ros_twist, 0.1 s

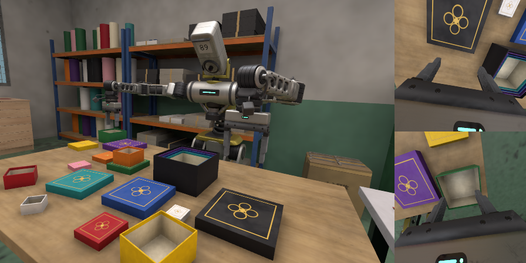R 348 -483 907, 0 0 -100, -6 -100 0, 67. L 560 331 938, 0 0 -100, 1 -100 0, 88. Base. Camera 1082 462 1097, -87 -46 -19, -48 87 5

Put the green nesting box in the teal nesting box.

right_twist: {linear: {x: 0.000, y: -0.014, z: -0.008}, angular: {x: 0.00, y: 0.00, z: 0.00}}
right_gripper: {position: 0.067}
left_twist: {linear: {x: 0.000, y: 0.000, z: 0.000}, angular: {x: 0.00, y: 0.00, z: 0.00}}
left_gripper: {position: 0.088}
cmd_vel: {linear: {x: 0.000, y: 0.000}, angular: {z: 0.00}}
